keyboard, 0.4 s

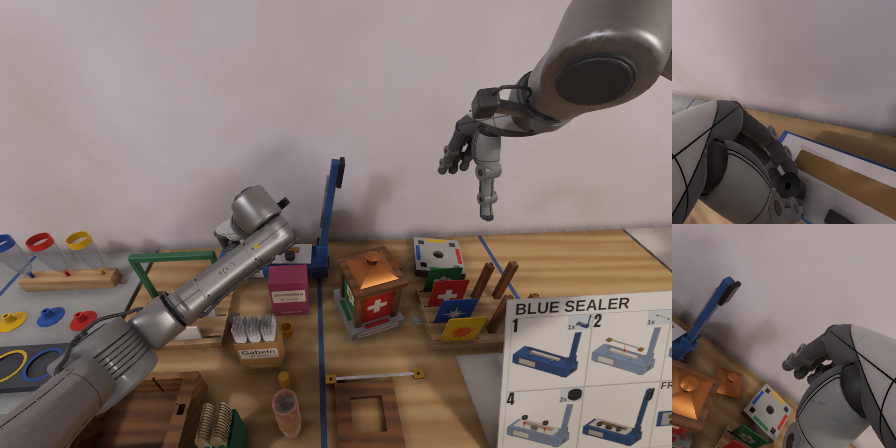R 191 258 390, 0 100 0, -10 0 100, 104, tips 9 -10 133, 25 112 135, 7 113 135, -11 113 131. L -242 585 567, 1 100 0, 85 -1 -53, 19, tips 16 -33 134, 25 -69 135, 6 -67 134, -11 -45 61. Base. Head -6 40. Camera 669, 0 65 76, 100 0 0

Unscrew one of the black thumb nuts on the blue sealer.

L> d1 r1 q10 z3 thumb -1 17 4 index 1 -9 2 middle 0 -7 2 ring 0 1 1
